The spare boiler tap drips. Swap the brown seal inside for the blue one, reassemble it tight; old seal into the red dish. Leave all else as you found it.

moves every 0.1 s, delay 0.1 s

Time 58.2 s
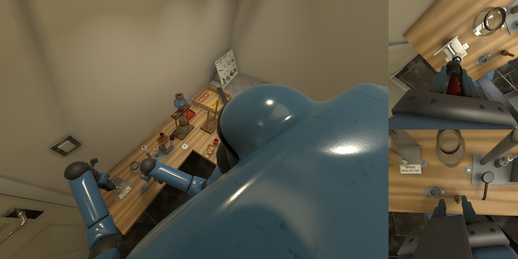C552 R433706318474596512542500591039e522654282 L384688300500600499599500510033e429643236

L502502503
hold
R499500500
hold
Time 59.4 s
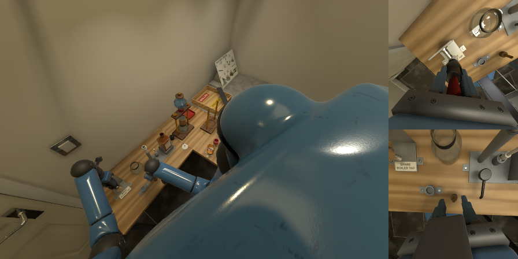C552 R434706319473596512542500591039e524654282 L385690302500600500600500509033e429643236

L501522500
R500500500 L500520500
L500513500
L500506499
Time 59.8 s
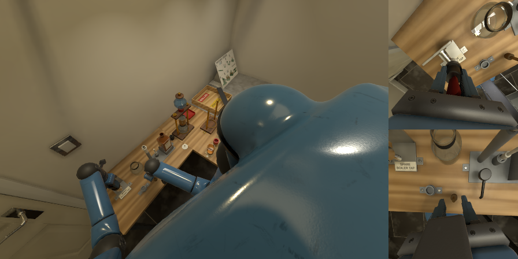C552 R434706319473596512542500591039e524654281 L385698302500600500600500509033e430643236

hold
hold
hold
L500502500501516500500
L500502500501533500500
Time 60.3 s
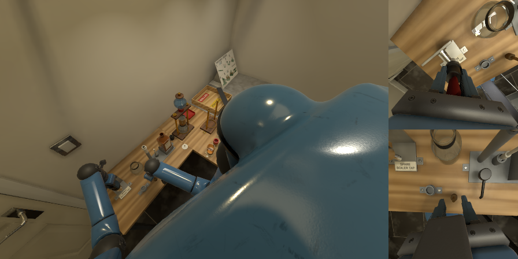C552 R434706319473596512542500591039e523654282 L384698302500600500600500509033e430643236

L500502500500544500500
L500502500500551500500
L500502500500555500500
L500503500500556500500
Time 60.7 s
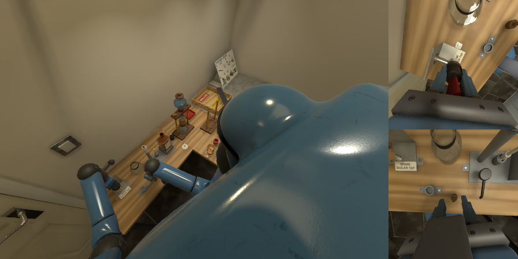C552 R434706319473596512542500591039e523654282 L384698302500600500581500441033e430643236

L500503500500556500500
L500503500500555500500
L500503500500555500500
L500503500500556500500
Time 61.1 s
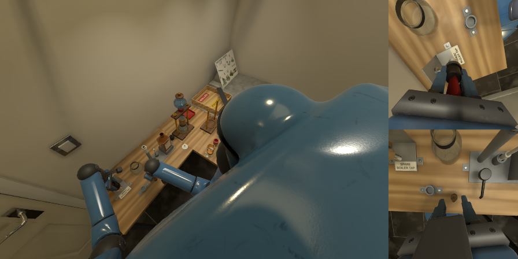C552 R434706319473596512542500591039e523654282 L384698302500600500511500401033e429643236

L500503500500556500500
L500503500500555500500
L500503500500555500500
L500503500500556500500
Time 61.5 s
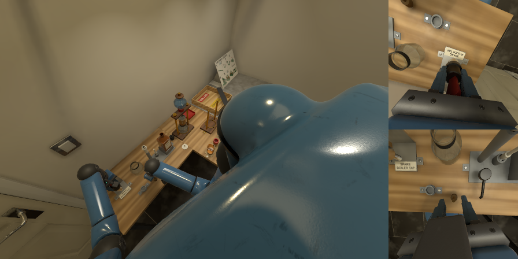C552 R434706319473596512542500591039e523654282 L384699302500600500442500419033e429643236

L500503500500556500500
L500502500500556500500
L500502500500556500500
L500502501500555500500
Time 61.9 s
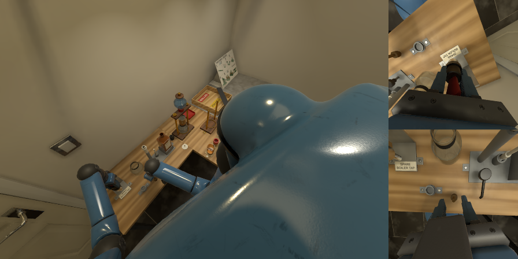C552 R434706319473596512542500591039e523654282 L384699302500600500400500499033e429643236

L500502501500555500500
L500502500500556500500
L500502500500556500500
L500502500500555500500
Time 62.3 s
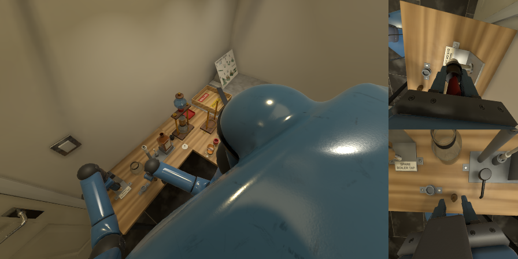C552 R434706319473596512542500591039e523654282 L384699302500600500425500566033e429643236

L500501500501556500500
L500501500501556500500
L500501500500556500500
L500501501500554500500
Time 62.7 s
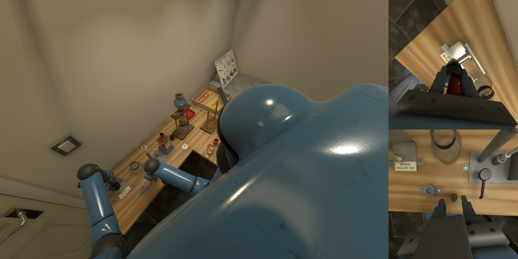C552 R434706319473596512542500591039e524654282 L384699301500600500509500600033e430643236

L500501500501547500500
L500501500501538500500
L500501500500523500500
hold
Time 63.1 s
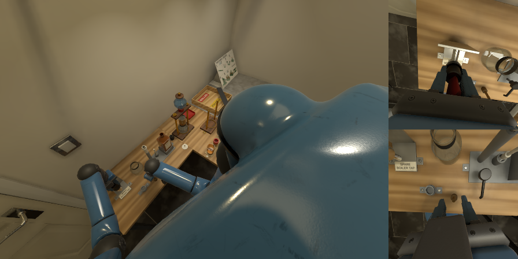C552 R434706319473596512542500591039e524654282 L384699301500600500563500577033e430643236

hold
hold
L500501500500500500513
hold
hold
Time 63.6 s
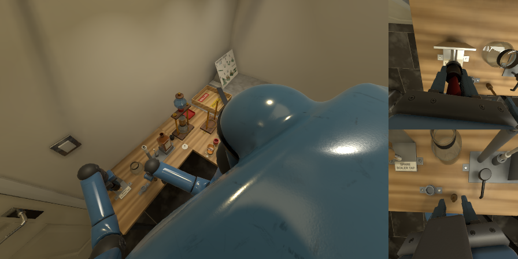C552 R434706319473596512542500591039e524654282 L384699302500600500569500573035e430643236

hold
L500499500500488500500
L501499500500466500500
L501499500500450500500
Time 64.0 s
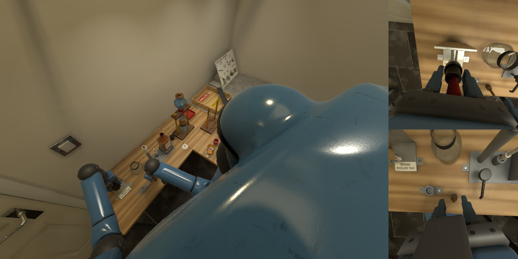C552 R434706319473596512542500591039e524654281 L385699301500600500558500582046e430643236

L500500500500446500500
L500500500500445500500
L500500500500445500500
L500500500500445500500
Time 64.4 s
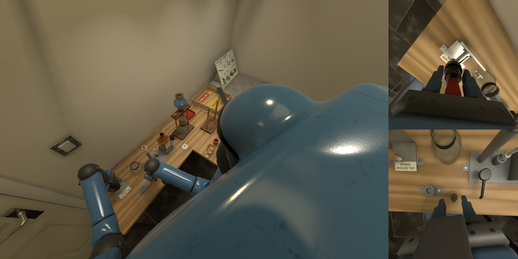C552 R434706319473596512542500591039e524654282 L385699302500600500479500598046e430643236

L500499500500446500500
L500499500500446500500
L500500500500445500500
L500500500500445500500
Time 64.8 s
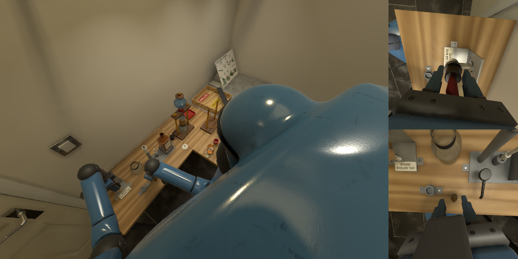C552 R434706319473596512542500591039e524654282 L385699302500600500414500551046e430643236

L500500500500445500500
L500500499500445500500
L501500499500445500500
L501499500500445500500
